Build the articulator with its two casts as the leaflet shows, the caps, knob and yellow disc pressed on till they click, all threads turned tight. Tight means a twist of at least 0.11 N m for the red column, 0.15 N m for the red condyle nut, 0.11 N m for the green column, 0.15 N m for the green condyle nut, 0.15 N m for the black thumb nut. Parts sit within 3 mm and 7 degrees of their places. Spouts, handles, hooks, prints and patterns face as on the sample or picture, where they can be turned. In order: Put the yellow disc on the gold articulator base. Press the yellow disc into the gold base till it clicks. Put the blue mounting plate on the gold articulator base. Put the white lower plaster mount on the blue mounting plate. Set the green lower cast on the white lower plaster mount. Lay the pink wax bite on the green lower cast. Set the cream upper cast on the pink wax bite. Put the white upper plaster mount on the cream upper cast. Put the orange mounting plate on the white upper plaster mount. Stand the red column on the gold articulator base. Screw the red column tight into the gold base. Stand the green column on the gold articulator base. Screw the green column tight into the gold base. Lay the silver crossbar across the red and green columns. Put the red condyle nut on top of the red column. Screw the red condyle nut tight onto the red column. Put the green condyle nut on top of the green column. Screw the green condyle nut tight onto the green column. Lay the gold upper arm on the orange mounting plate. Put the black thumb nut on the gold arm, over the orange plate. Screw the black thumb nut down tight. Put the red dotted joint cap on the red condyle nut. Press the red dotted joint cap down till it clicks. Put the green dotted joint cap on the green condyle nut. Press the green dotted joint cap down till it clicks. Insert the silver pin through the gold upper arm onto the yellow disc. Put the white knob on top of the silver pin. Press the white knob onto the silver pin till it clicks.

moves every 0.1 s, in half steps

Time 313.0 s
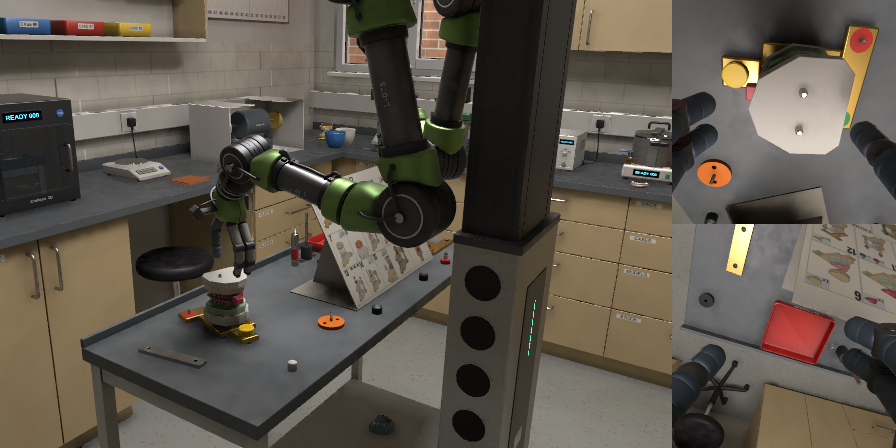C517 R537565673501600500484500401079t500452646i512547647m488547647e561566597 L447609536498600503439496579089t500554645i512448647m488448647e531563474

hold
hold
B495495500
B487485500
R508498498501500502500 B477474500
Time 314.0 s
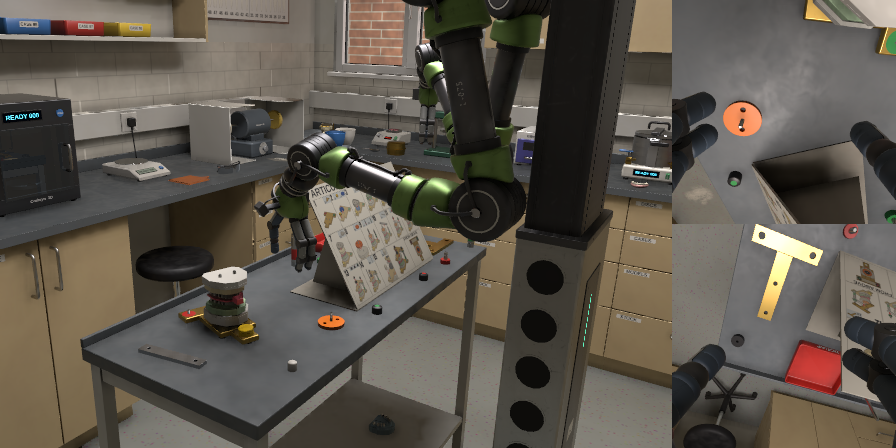C517 R570565682500600500484500401079t500452646i512547647m488547647e593566605 L480608545497600503439496579089t500554645i512448647m488448647e564563482

B468462500
B475470500
B482480500
B491491500
hold
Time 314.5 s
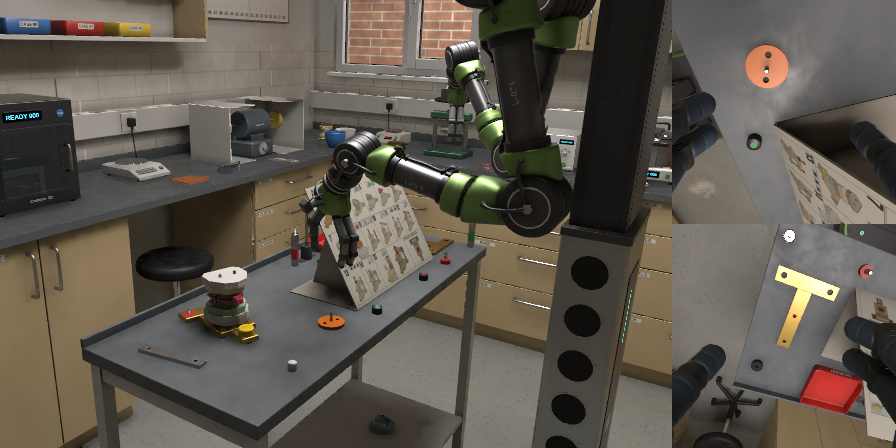C517 R588565687500600500485500401079t500452646i512547647m488547647e611566610 L499608550497600503439496579089t500554645i512448647m488448647e582563488

hold
hold
hold
hold
hold
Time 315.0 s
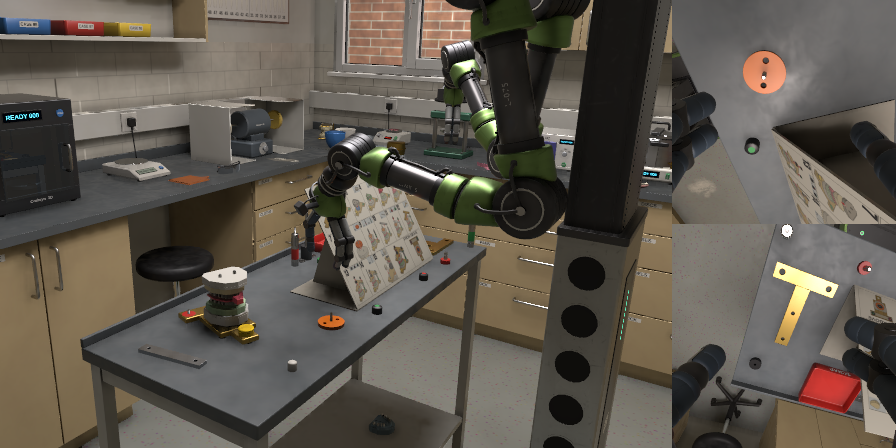C517 R585565686500600500485500401079t500452646i512547647m488547647e611566610 L496609549498600503439496579089t500554645i512448647m488448647e581563487

hold
hold
hold
hold
hold
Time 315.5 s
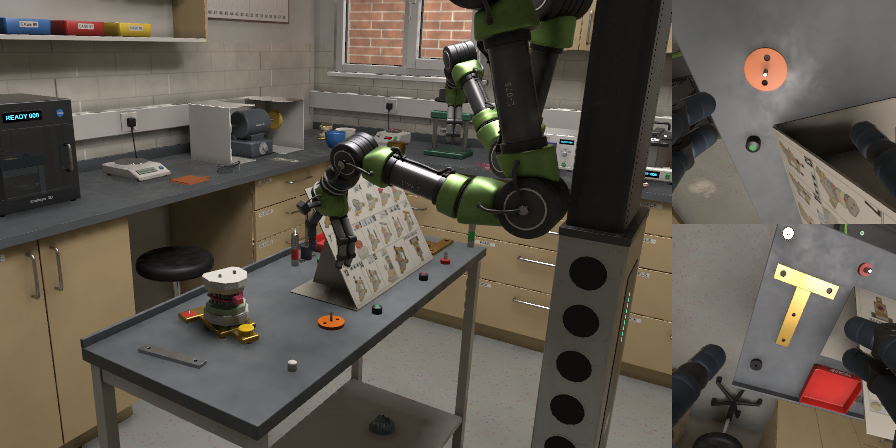C517 R586565687500600500485500401079t500452646i512547647m488547647e611566610 L497609549498600503439496579089t500554645i512448647m488448647e581563487

hold
Rt500506500i500495500m500495500 L505512496t500499500i500501500m500501500
Rt500512500i500489500m500489500 L507530492499502498500
Rt500512500i500489500m500489500 L510562489496504497500
Rt500510500i500489500m500489500 L510586484496506497500
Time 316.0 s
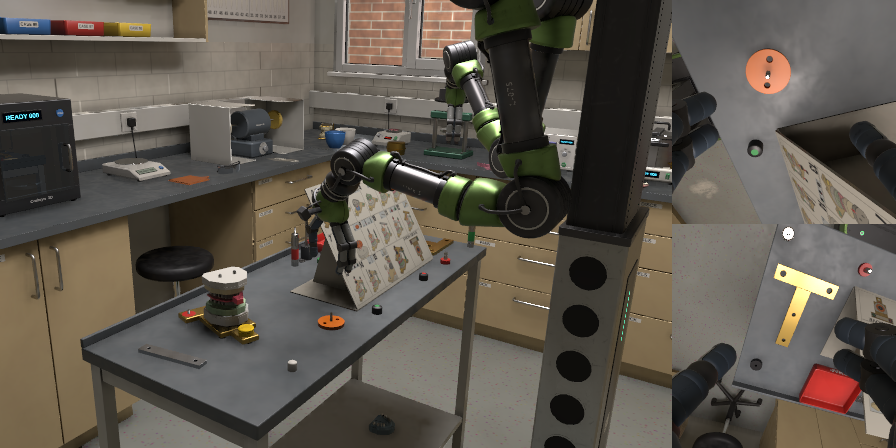C517 R587565687500600500485500401061t500461646i512539647m488539647e611566610 L498613549498600502439497580088t500553645i512448646m488448647e582563487

Rt500504499i500497499m500497499 L512598483496506497500
Rt500503500i500497500m500497500 L512596483496504497500
Rt500503500i500498500m500498500 L509574487
Rt500507499i500494499m500494499 L507550490497502499500
Rt500502500i500498500m500498500 L505526496
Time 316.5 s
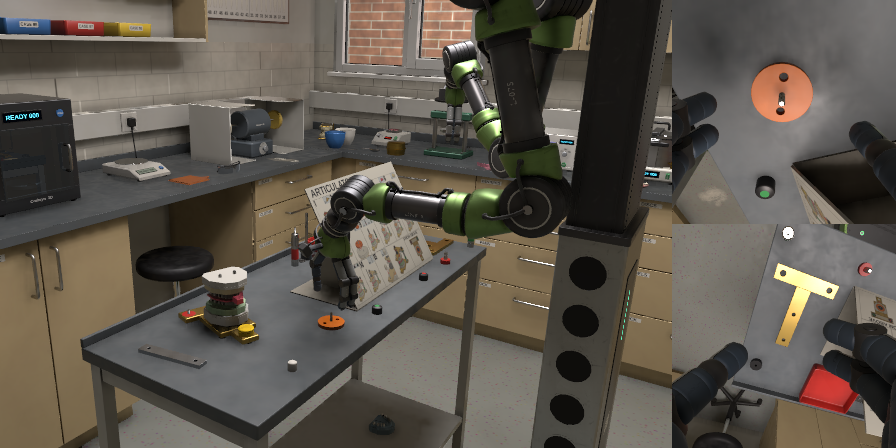C517 R586565687500600500485500401050t500467645i512534647m488533647e611566610 L500630546500600500442500581087t500553645i512449646m488448647e583563487

Rt500499500
hold
Rm500501500 L501500497
hold
Rt500499500
hold
hold
R504498498 L502500499
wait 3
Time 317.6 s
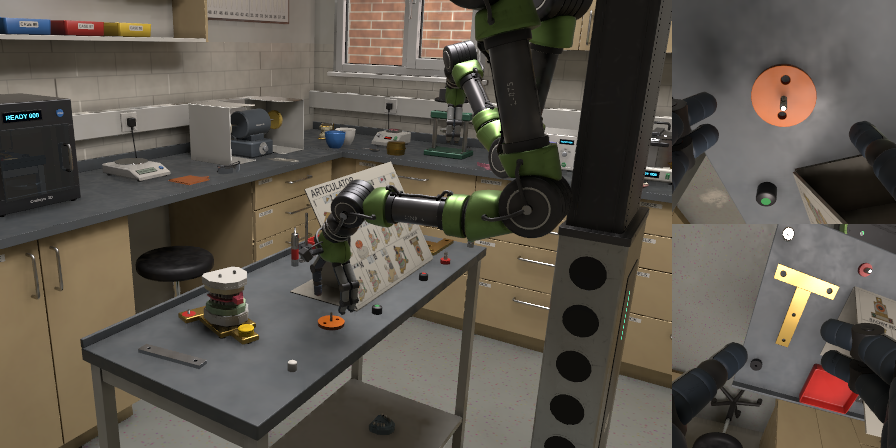C517 R587565687500600500485500401049t500467645i512532647m488532646e611566610 L500633546500600499442501582087t500553645i512449646m488448647e583563487

L502506499t500495500i500504500m500504500
L502514499t500494500i500505500m500505500
L499530498t500494500i500505500m500505500
L499542498t500494500i500505500m500505500
L499548498t500494500i500505500m500505500
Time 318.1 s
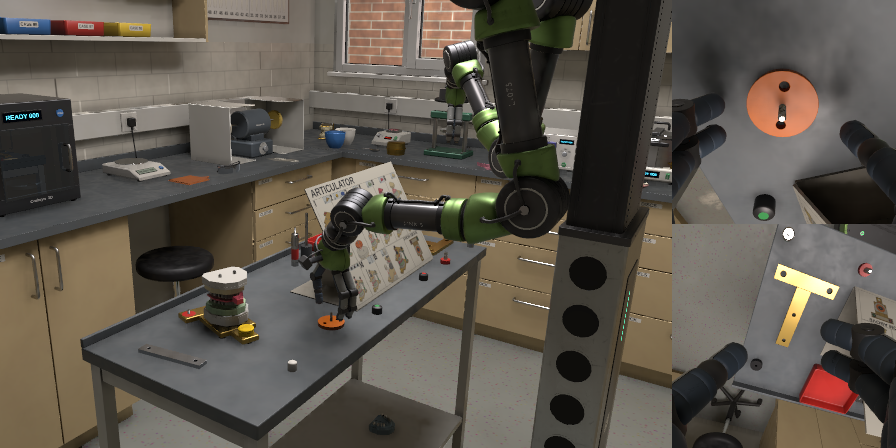C517 R587565687500600500485500401049t500467645i512532647m488532646e611566610 L500638546501600499442501582074t500546645i512454646m488454647e582563488

L501546497t500494500i500505500m500505500
L501536497t500494500i500505500m500505500
L501524497t500495500i500505500m500505500
L502512499t500495500i500505500m500505500
Lt500495500i500505500m500505500
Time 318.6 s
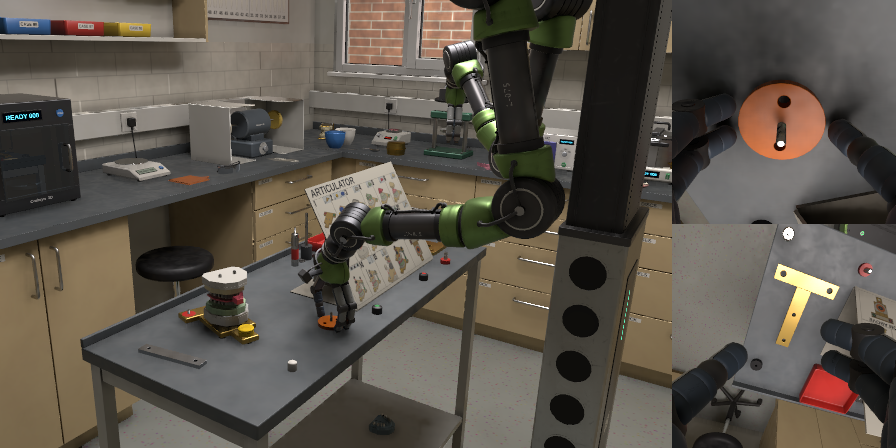C517 R587565687500600500485500401049t500467645i512532647m488532646e611566610 L500644546501600499442501582061t500538645i512461646m488461647e580564489

L502502499t500495500i500505500m500505500
Lt500495500i500505500m500505500
Lt500495500i500505500m500505500
Lt500500501i500500501m500505500
Li500501500m500501500
Lt500496500i500503500m500502500
L501500497t500495499i500504499
L501498497m500503499
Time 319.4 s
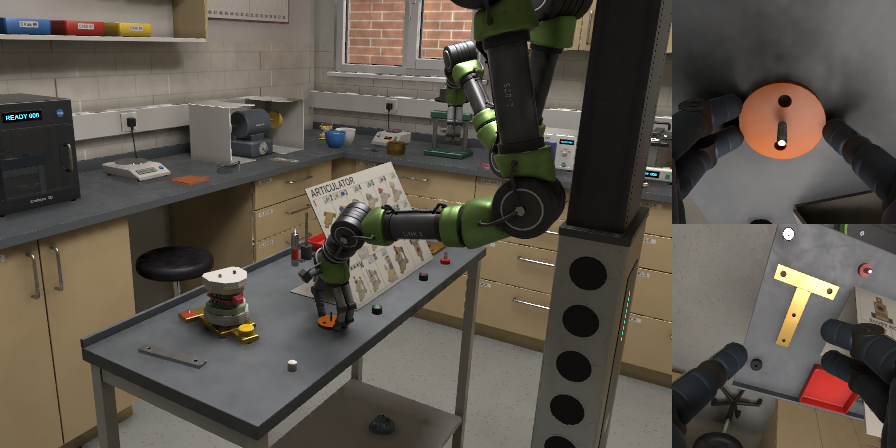C517 R587565687500600500485500401049t500467645i512532647m488532646e611566610 L500644546500600500442500582052t500535646i512465647m488466647e580564489

L501488497t500495499
L496474497
L483452497
L463432495503498501500
L439418493
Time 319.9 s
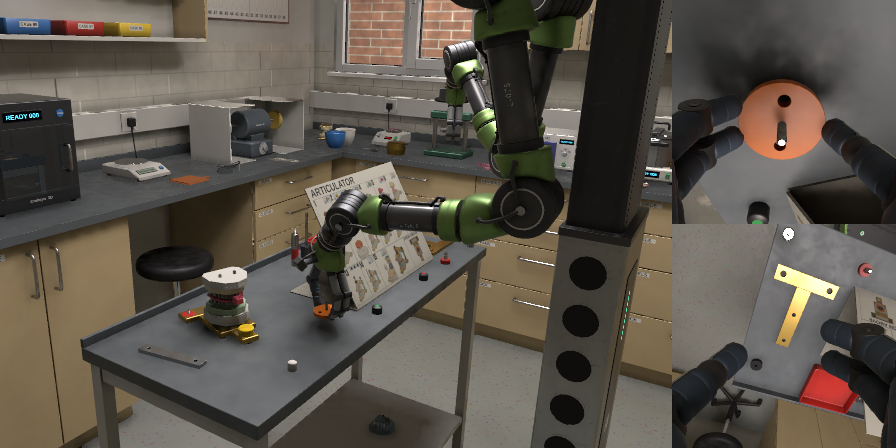C517 R587565687500600500485500401049t500467645i512532647m488532646e611566610 L496636546500600500442500581052t500534645i512465647m488466646e580564490

L421412491
L411410489
L402412488501498502500
L397416488
L395420487
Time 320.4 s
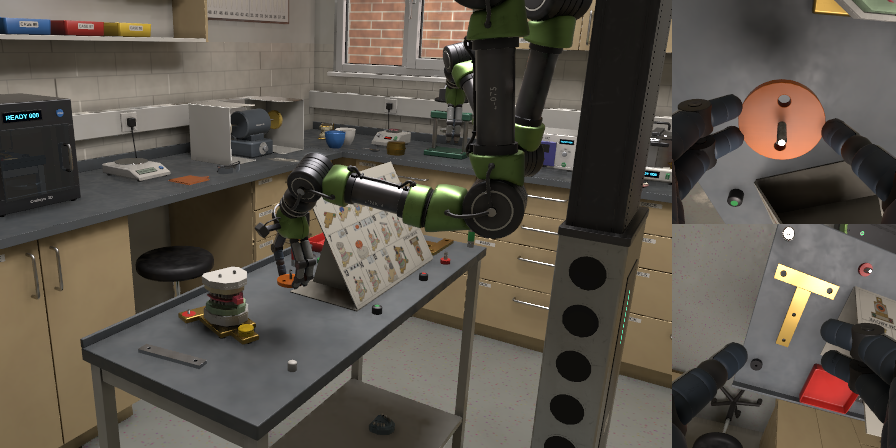C517 R586565687500600500485500401049t500467645i512532647m488532646e611566610 L476618544499600501441499581052t500534645i512465647m488466646e569567498

L392426486498496501500
L387436484498494501500
L387448484497494499500
L394462485499494498500
L413474488499494498500
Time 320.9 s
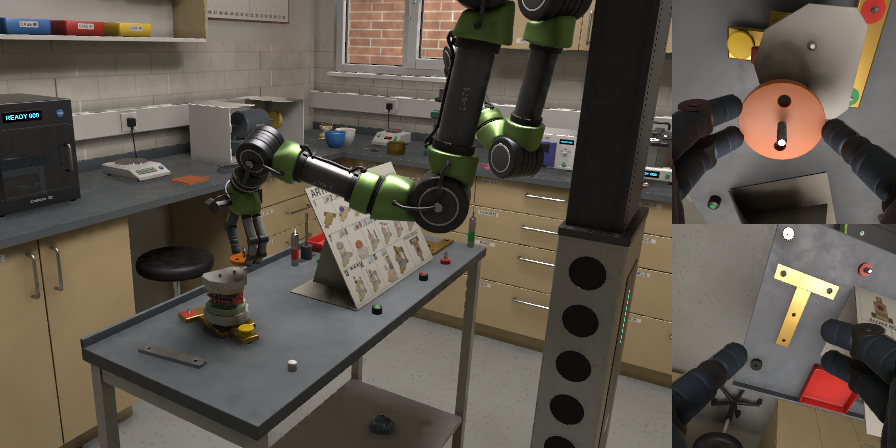C517 R586565687500600500485500401049t500467645i512532647m488532646e611566610 L452606541500600500438500578052t500534645i512465647m488466646e547567506

L436484490
L461492492
hold
hold
hold
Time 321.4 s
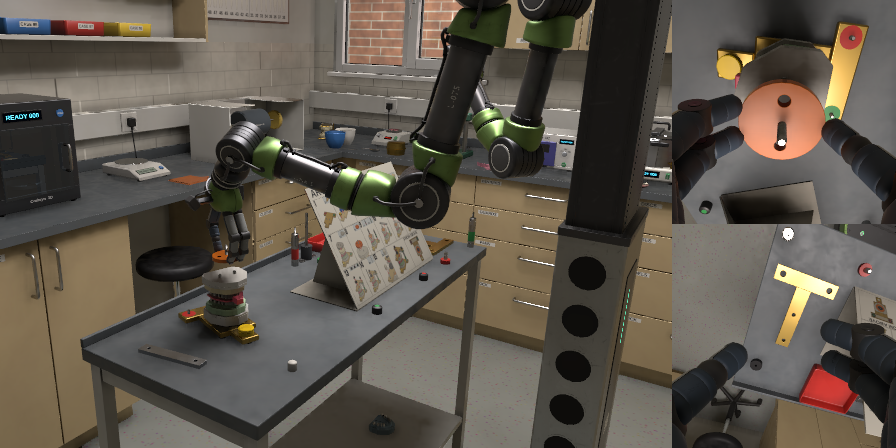C517 R587565687500600500485500401049t500467645i512532647m488532646e611566610 L445605540500600500437500578052t500534645i512465647m488466646e539566507

hold
R502500499
hold
L502504499
L504510500499500503500
L504520500
L504530500499500503500
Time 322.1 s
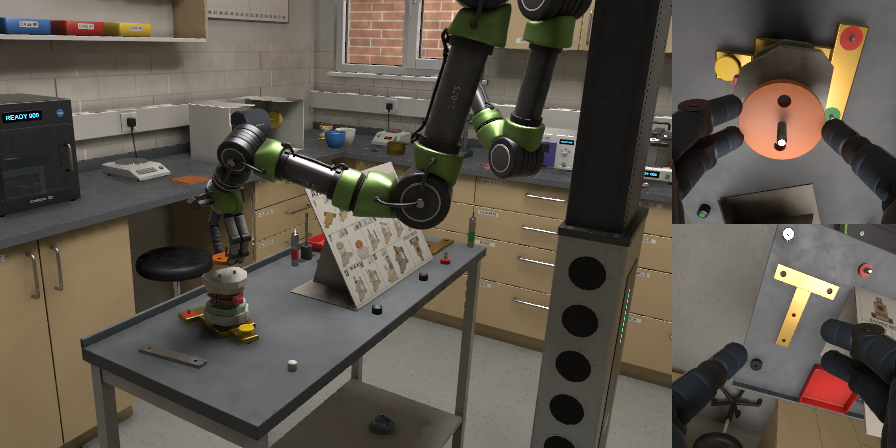C517 R587565687500600500485500401049t500467645i512532647m488532646e611566610 L445607540500600499437500578052t500534645i512465647m488466646e540566507

L502534499499500503500
L502534499
L502528499
L502520499
L502512499
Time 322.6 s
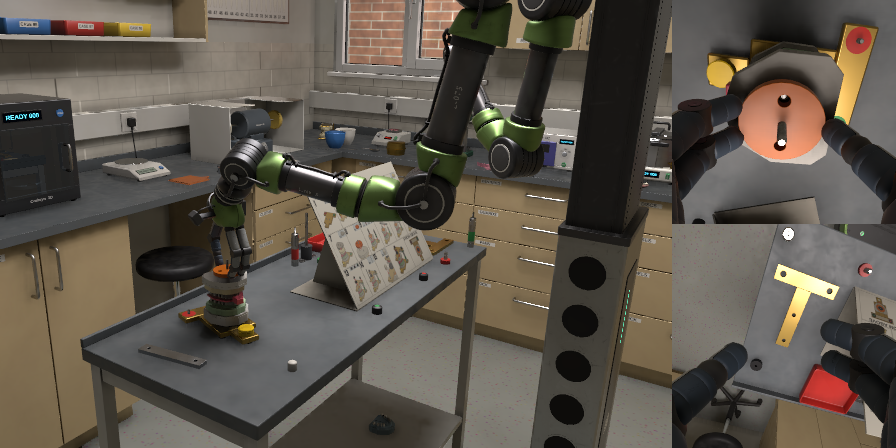C517 R587565687500600500485500401049t500467645i512532647m488532646e611566610 L445613540499600499437500578052t500534645i512465647m488466646e541566507

L502508499
hold
hold
hold
L501500497t500498500i500502500m500502500
L501496497t500500501i500500501m500500501
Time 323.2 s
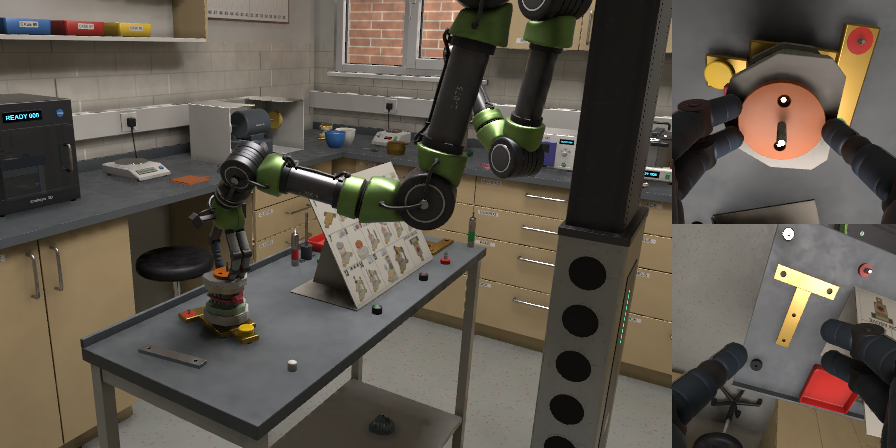C517 R587565687500600500485500401049t500467645i512532647m488532646e611566610 L445614540498600499437500578052t500534645i512465647m488466646e541566507

L501490497t500502500i500498500m500498500
L502480499t500503500i500497500m500497500
L502464499t500504499i500496499m500496499
L502452499t500506500i500496500m500495500
L502450499
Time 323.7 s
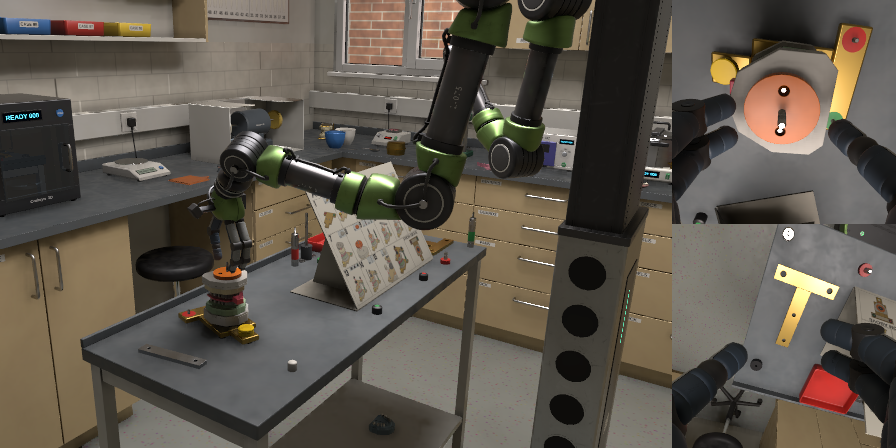C517 R587565687500600500485500401049t500467645i512532647m488532646e611566610 L445609540498600499437500578060t500539645i512461647m488462646e541566507

L502456499
L501470497
Lt500501500
hold
hold
hold
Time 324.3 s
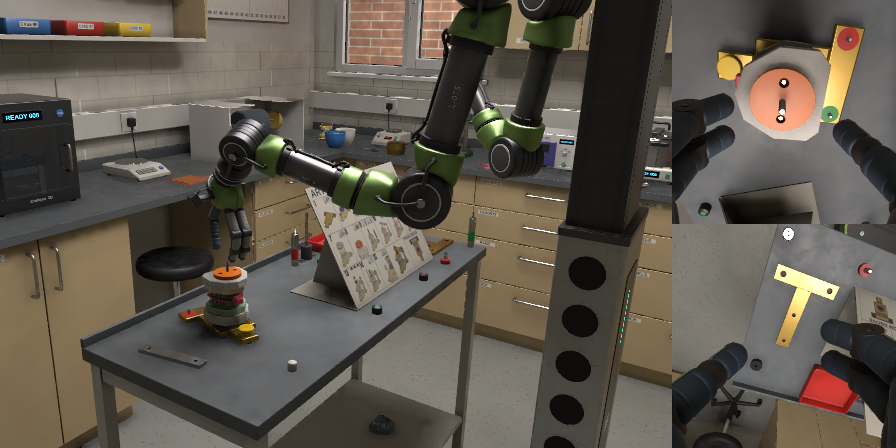C517 R587565687500600500485500401049t500467645i512532647m488532646e611566610 L445604540498600499437500578065t500542646i512459647m488460646e540566507

L508500516t500495500i500505500m500505500
L515500537500504500500
L527502576500510500500t500495500i500505500m500505500
L537504608501516497500t500495500i500505500m500505500
L545506634501518497500t500497500i500502500m500502500
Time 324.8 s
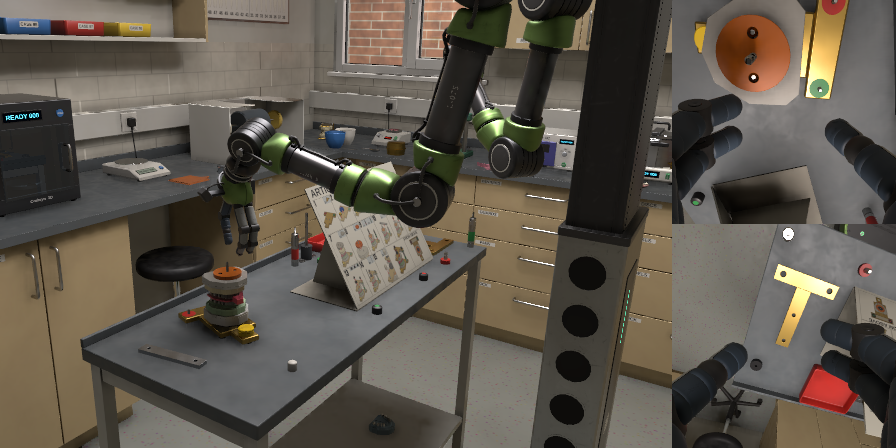C517 R587565687500600500485500401049t500467645i512532647m488532646e611566610 L450604554499600499442500581053t500536646i512465647m488465647e540566509

L548508645501520497500t500495499i500504499m500504499
L550508649502522499500t500498500i500502500m500501500
L550508651502524499500t500495499i500504499m500504500
L550508651502524499500t500501500i500501500m500501500
L549508652502524499500t500501500
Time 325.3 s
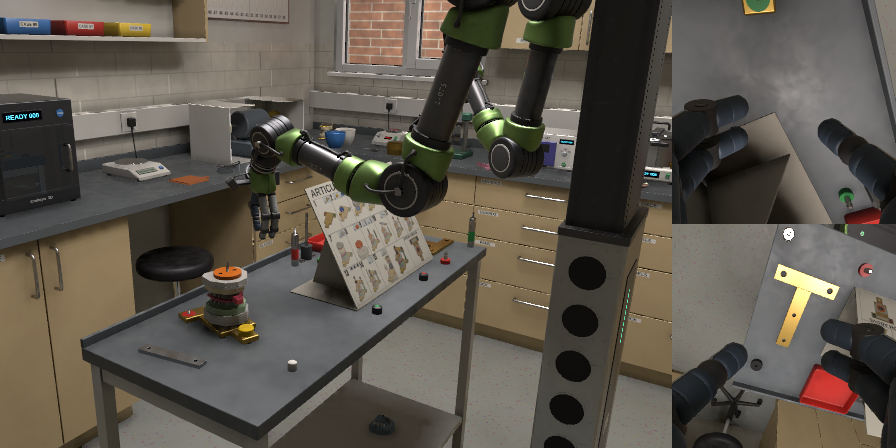C517 R587565687500600500485500401049t500467645i512532647m488532646e611566610 L459606583500600499454501589046t500531645i512469646m488468646e536564518

L549508652502524499500m500499500
L549510652502522499500i500499500
L550512651502522499500
L549512647500522500500
L545514635500522500500
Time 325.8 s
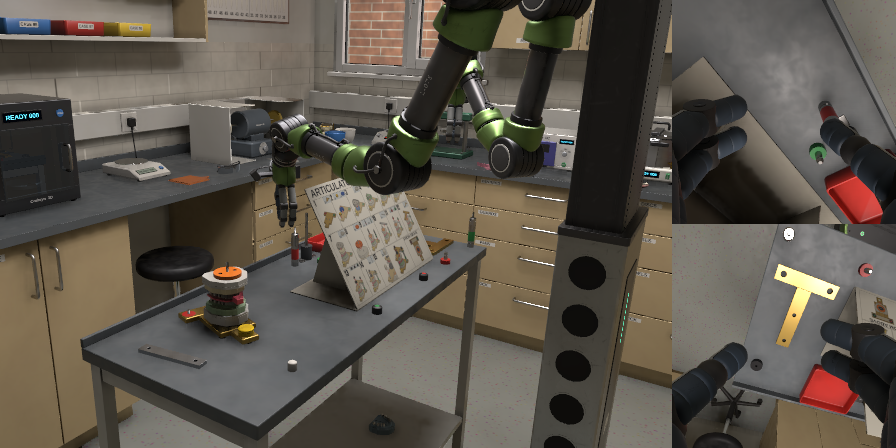C517 R587565687500600500485500401049t500467645i512532647m488532646e611566610 L470609619500600498472502596048t500533645i512468646m488468646e530558534

L539514621500520500500
L531514589502514499500
L521510559502510499500
L511506528
hold
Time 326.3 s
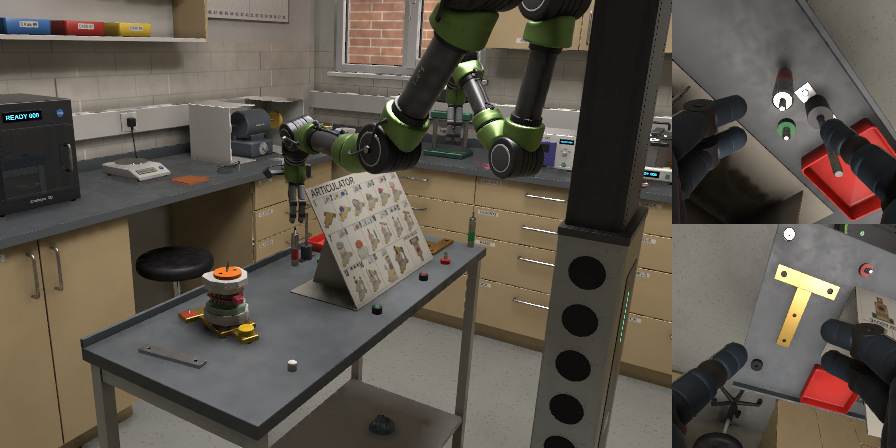C517 R587565687500600500485500401049t500467645i512532647m488532646e611566610 L475612635500600498480502598048t500533645i512468646m488468646e527551547

hold
L501498497
hold
hold
L501506497t500495500i500505500m500504500
L500516496
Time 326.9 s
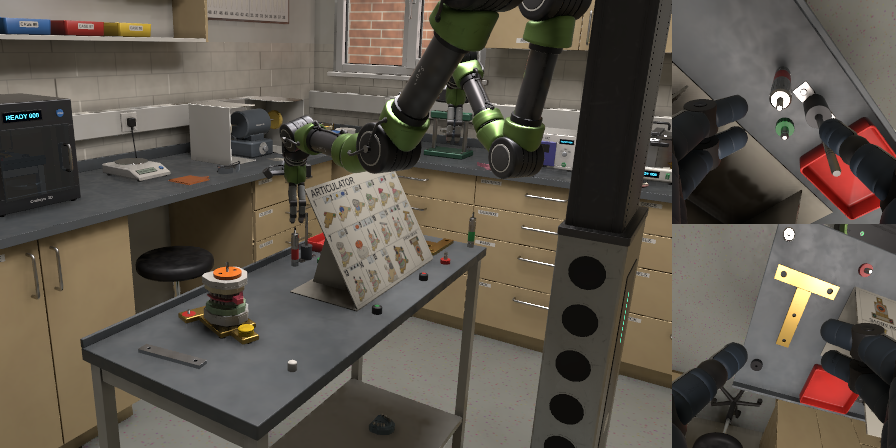C517 R587565687500600500485500401049t500467645i512532647m488532646e611566610 L475613635500600498480502598045t500531645i512469646m488469646e527551547

L502530495m500504500
L502542495t500495500i500504500m500504500
L500550496t500495500i500504500m500504500
L501548497i500504500m500504500
L501538497t500496500i500504500m500504500
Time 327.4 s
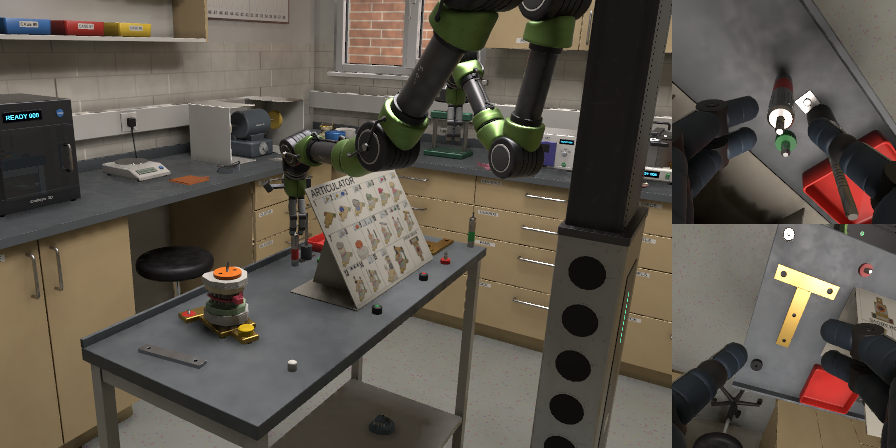C517 R587565687500600500485500401049t500467645i512532647m488532646e611566610 L475622635501600498480502598032t500524645i512476646m488475646e526550548

L501524497t500496500i500504500m500504500
L501512497t500496500i500504500m500504500
Lt500496500i500504500m500504500
Lt500496500i500504500m500504500
Lt500496500i500504500m500504500
Lt500496500i500504500m500504500
Lt500496500i500504500m500504500
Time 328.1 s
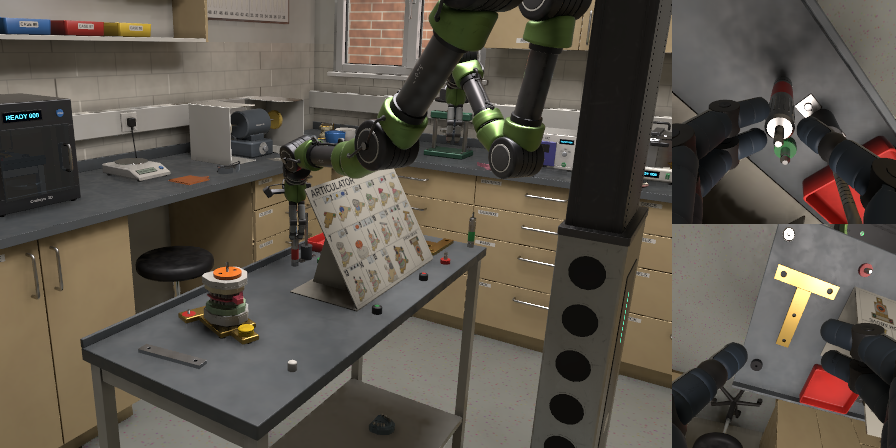C517 R587565687500600500485500401049t500467645i512532647m488532646e611566610 L475625635500600498480502598018t500517645i512482646m488482646e526550548

Lt500496500i500504500m500504500
Lt500496500i500501500m500504500
Lt500501500i500499500m500504500
Lt500499500i500501500m500501500
Lt500496498i500504499m500501499
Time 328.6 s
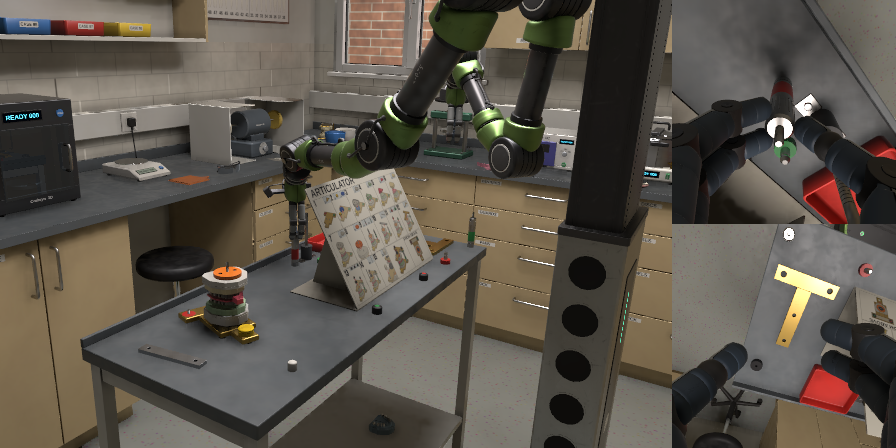C517 R587565687500600500485500401049t500467645i512532647m488532646e611566610 L475624635500600498480502598013t500515646i512483647m488486647e526550548

hold
Li500503499m500502499
Lt500497499
hold
hold
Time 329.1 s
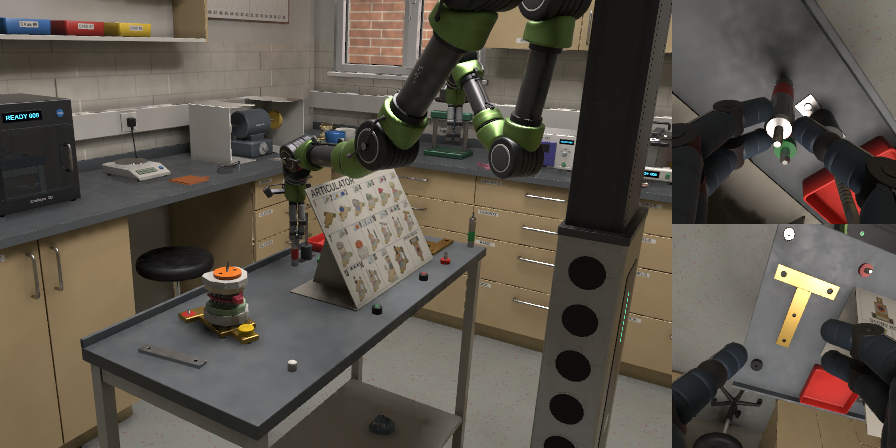C517 R587565687500600500485500401049t500467645i512532647m488532646e611566610 L475625635500600498480502598012t500514645i512484647m488485646e526550548

hold
hold
L500498496
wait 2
L501494497i500503499
L500490496
L498478492t500496499m500503499
L492468484
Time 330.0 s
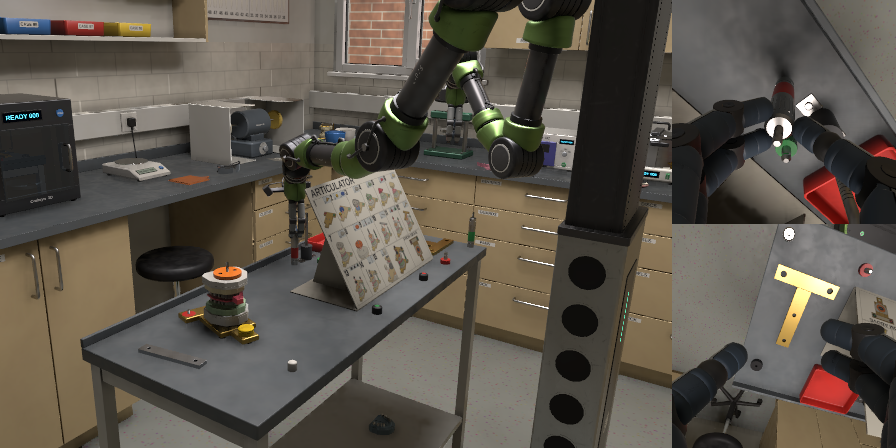C517 R587565687500600500485500401049t500467645i512532647m488532646e611566610 L475623635500600498480502598012t500514645i512484647m488485646e526550548

L476462458502502499500i500504499
L461460430
L447464405503502501500
L439468392
L433476385500502500500
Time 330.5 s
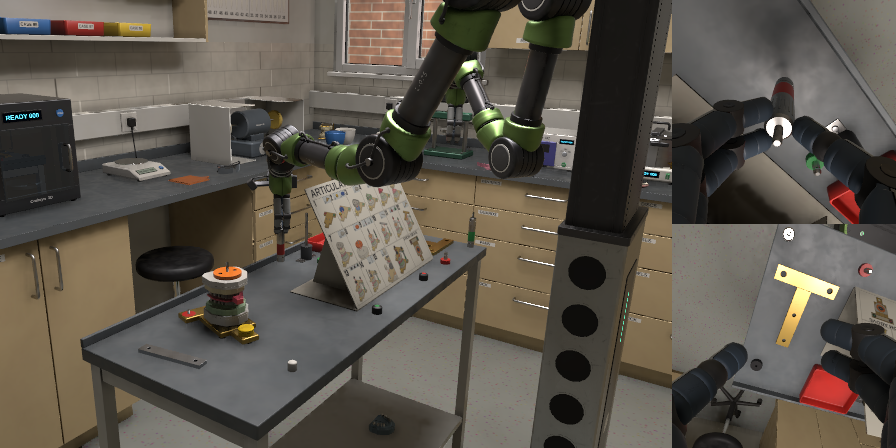C517 R587565687500600500485500401049t500467645i512532647m488532646e611566610 L465616618500600500481500598012t500514645i512484647m488485646e527555538

L431480384500504500500
L431484384
L433486385
L433486385500502500500
L433484385
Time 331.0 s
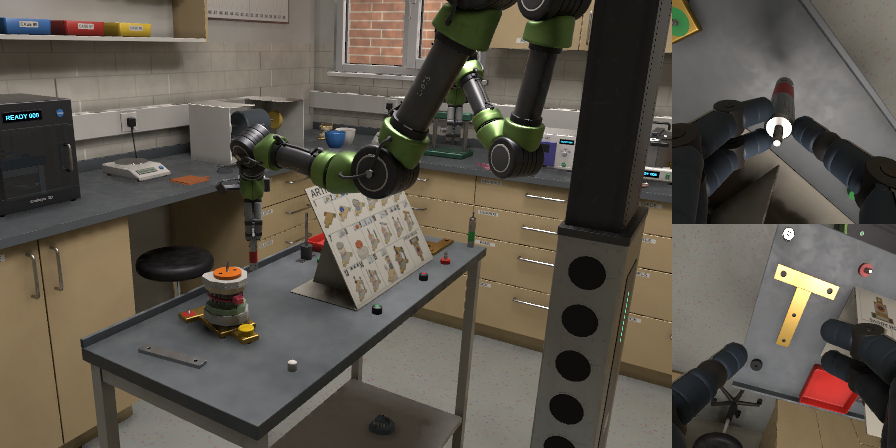C517 R587565687500600500485500401049t500467645i512532647m488532646e611566610 L452613597500600500483500599012t500514645i512484647m488485646e524558527

L433486384500502500500
L433486384
L433488384498504501500
L433488385
L433490385
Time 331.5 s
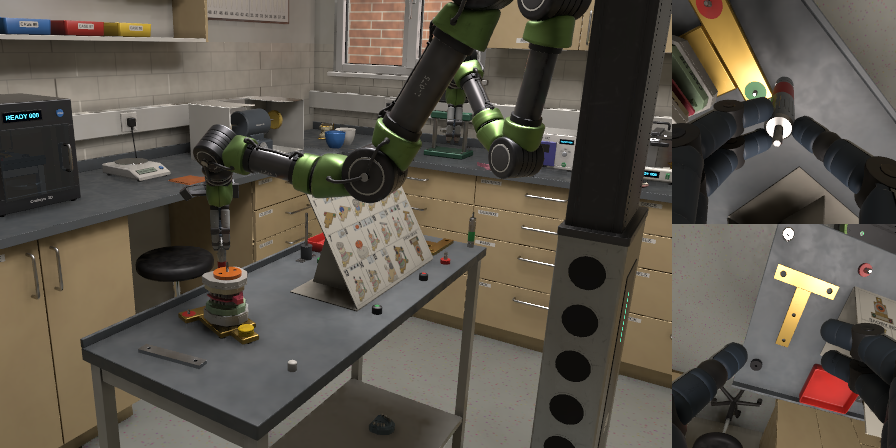C517 R587565687500600500485500401049t500467645i512532647m488532646e611566610 L436611570500600500485500599012t500514645i512484647m488485646e519558520

L434490387497502499500
L439494394
L447498405497502499500
L461500430498502501500
L474500453
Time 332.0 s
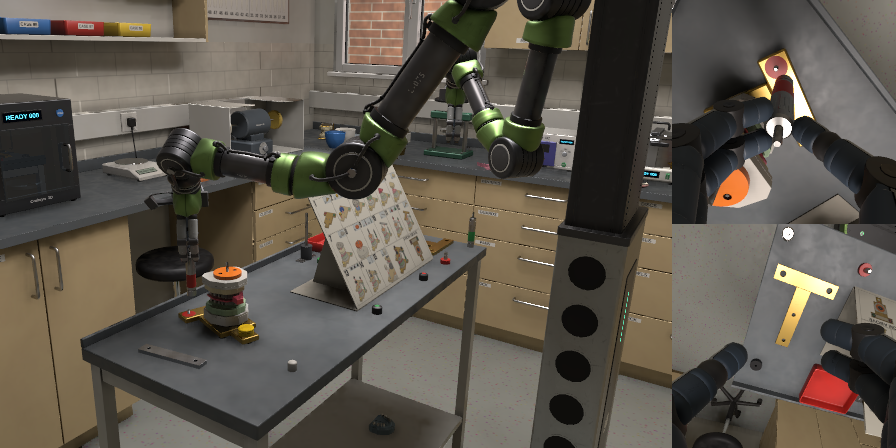C517 R587565687500600500485500401049t500467645i512532647m488532646e611566610 L424610551501600499486501599012t500514645i512484647m488485646e511555514

L486498475
hold
hold
hold
hold
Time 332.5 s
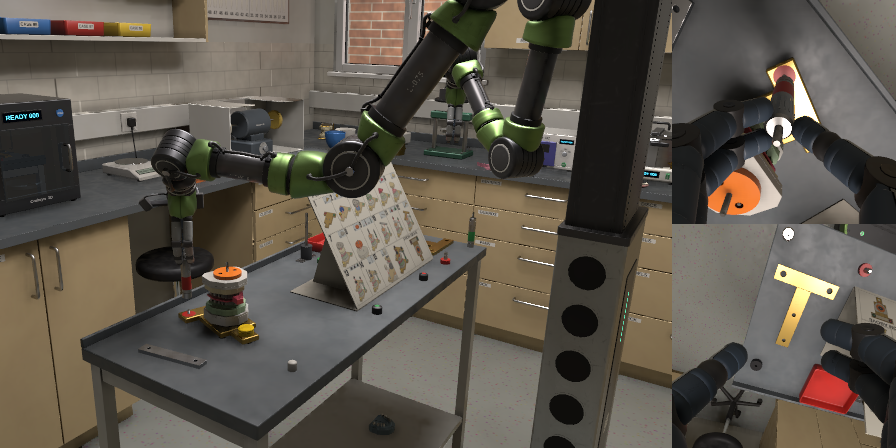C517 R587565687500600500485500401049t500467645i512532647m488532646e611566610 L422610548500600498487502599012t500514645i512484647m488485646e509554513

hold
hold
L503498501
hold
hold
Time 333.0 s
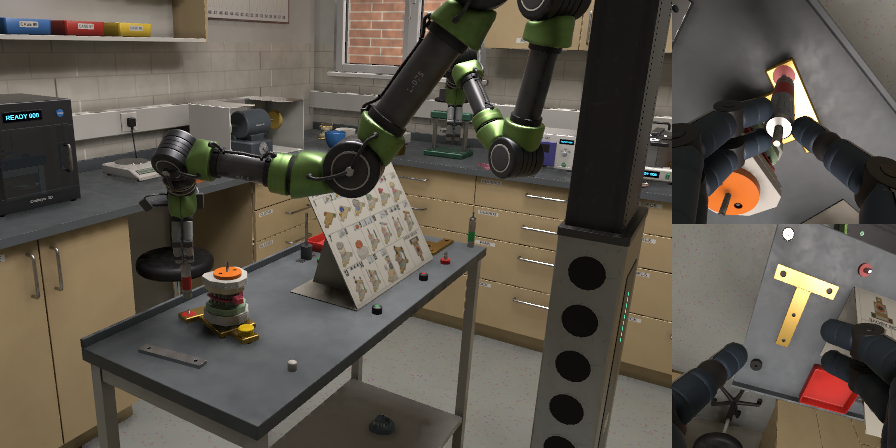C517 R587565687500600500485500401049t500467645i512532647m488532646e611566610 L422611548500600498487502599012t500514645i512484647m488485646e509554513

hold
L504500500
L504506500497500499500
L505518502496500500500
L505526502496500500500
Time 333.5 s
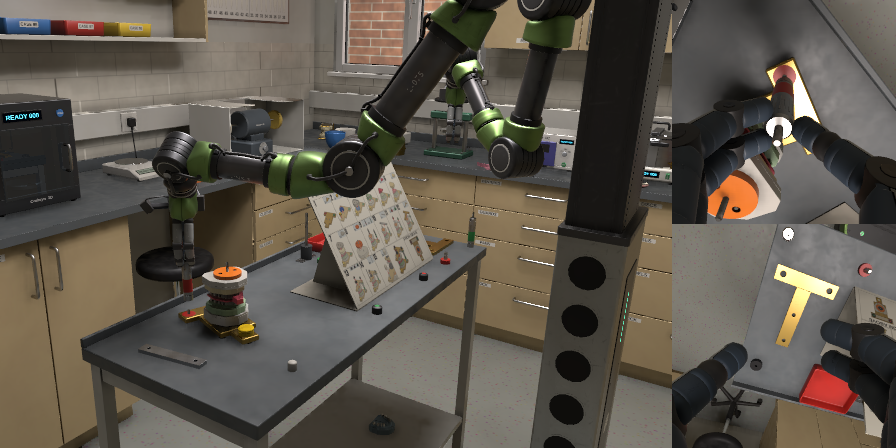C517 R587565687500600500485500401049t500467645i512532647m488532646e611566610 L423613548501600497487503599012t500514645i512484647m488485646e509554513

L504532500
L502530499
L502524499
L502516499
L502510499
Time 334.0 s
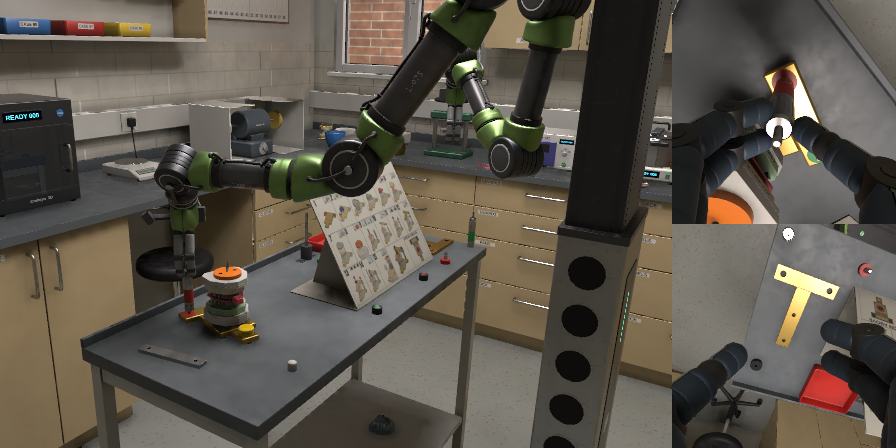C517 R587565687500600500485500401049t500467645i512532647m488532646e611566610 L423618549501600496487504599011t500514645i512485647m488486646e509554514

L504508498
hold
hold
hold
hold
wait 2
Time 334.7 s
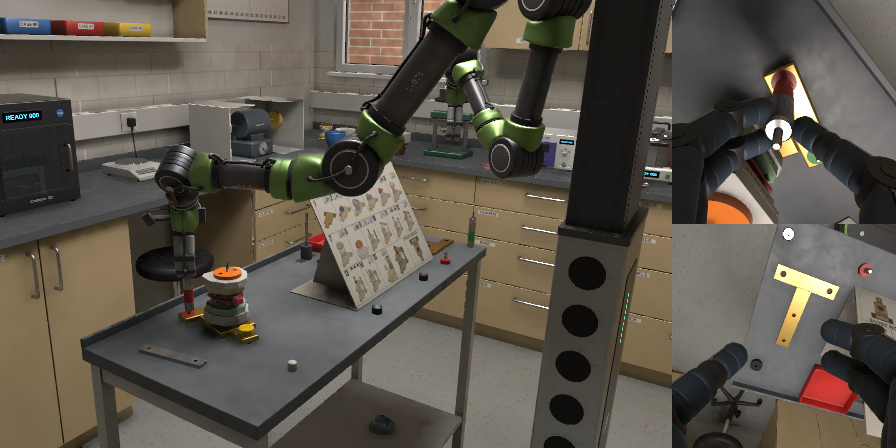C517 R587565687500600500485500401049t500467645i512532647m488532646e611566610 L423619549500600496487504599011t500513645i512485647m488486646e509554514

L504500498
L504494498
L504484498
L502472499
L502462499
L502458499
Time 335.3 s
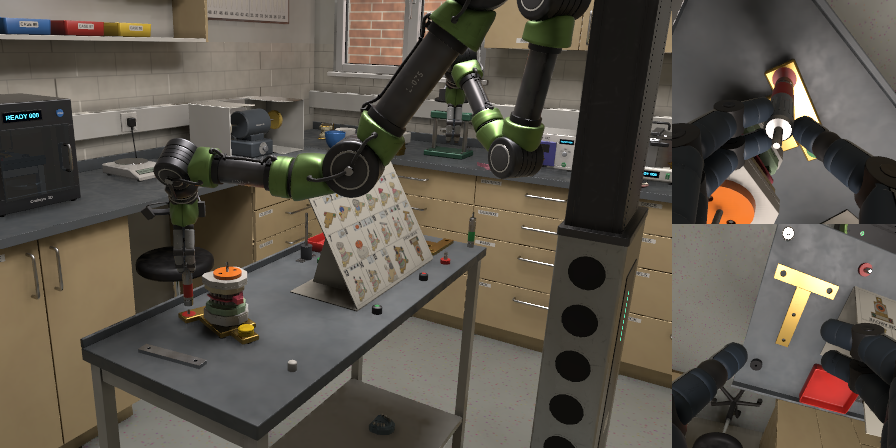C517 R586565687500600500485500401049t500467645i512532647m488532646e611566610 L423615549501600496487504599011t500514645i512485647m488486646e509554514

L504464498
L502472499
hold
L502490499
hold
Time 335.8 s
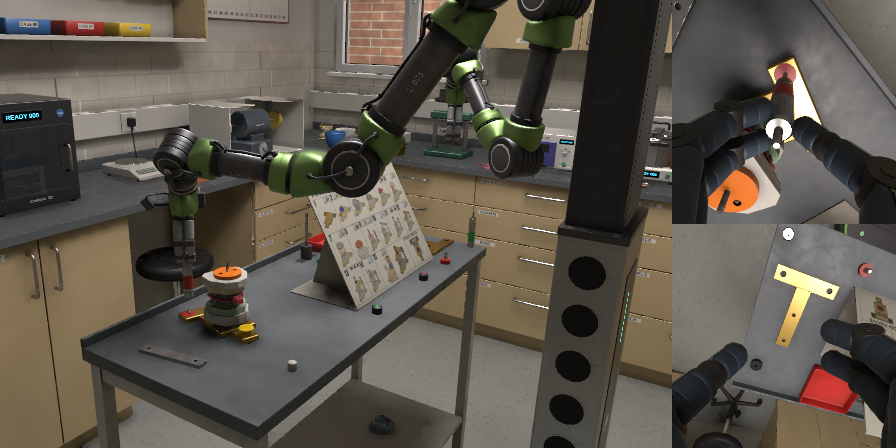C517 R587565687500600500485500401049t500467645i512532647m488532646e611566610 L423610549501600496487504599011t500514645i512485647m488486646e509554514

hold
hold
L502502499i500505498m500502500
L501510497499500503500
L501520497
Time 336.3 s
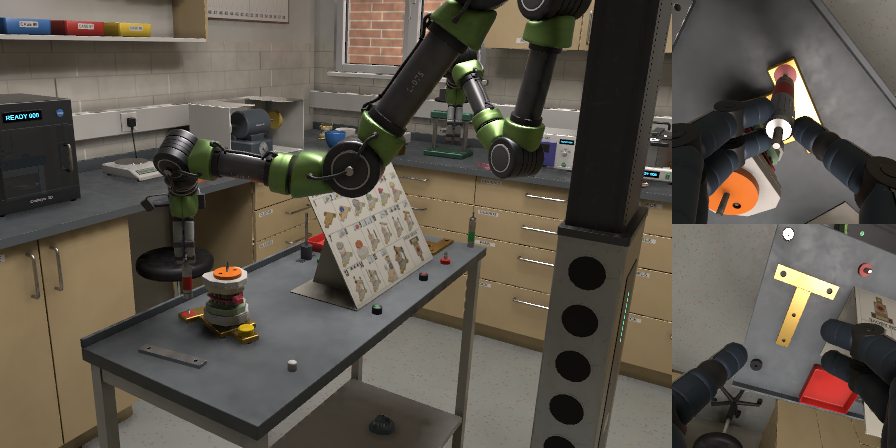C517 R587565687500600500485500401049t500467645i512532647m488532646e611566610 L423612548500600496487504599011t500514645i512485647m488486647e509554514

L501530497
L504534498501500502500
L502532499
L504526498
L502518499
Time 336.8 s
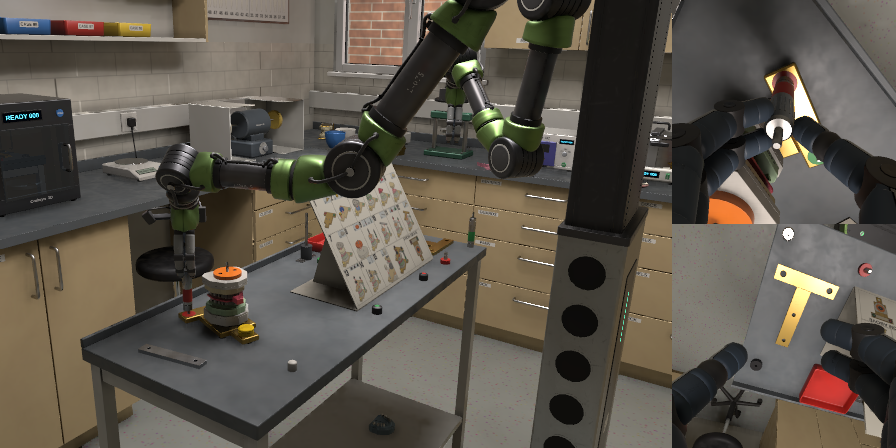C517 R587565687500600500485500401049t500467645i512532647m488532646e611566610 L423618548499600496487504599011t500514645i512485647m488486647e510554514

L502512499
hold
L504508498
hold
hold
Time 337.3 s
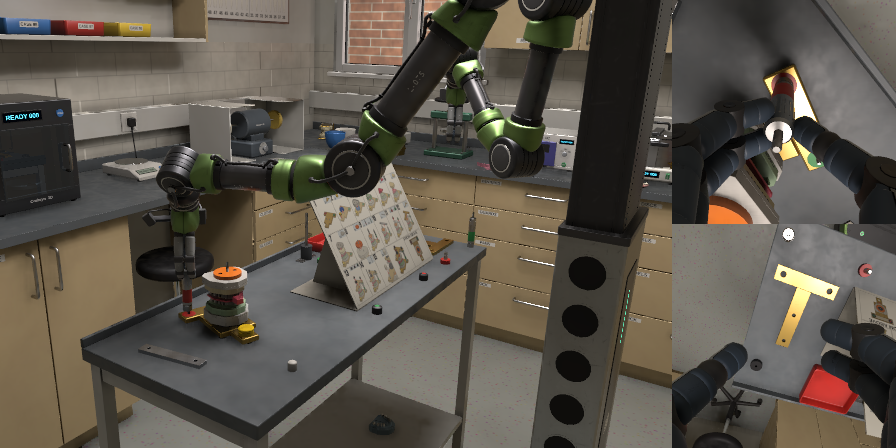C517 R587565687500600500485500401049t500467645i512532647m488532646e611566610 L423619548499600496487504599011t500514645i512485646m488486647e509554514

hold
hold
L504498498
L504494498
L506494499
hold
